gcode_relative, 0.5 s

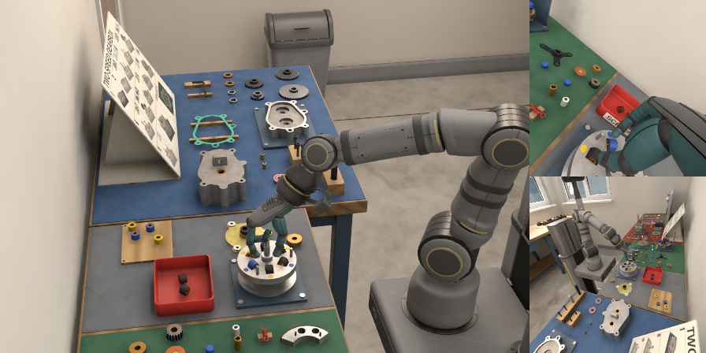R 401 -34 102, 0 15 -99, 100 -6 -1, 12, tips 13 22 105, 12 57 105, 6 36 61. Base. Camera 547 993 979, -12 -82 -56, -99 15 -1

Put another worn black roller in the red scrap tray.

G91 G1 X-3.3 Y2.0 Z-3.0 A-4.2 B0.2 C-3.8 S11.9
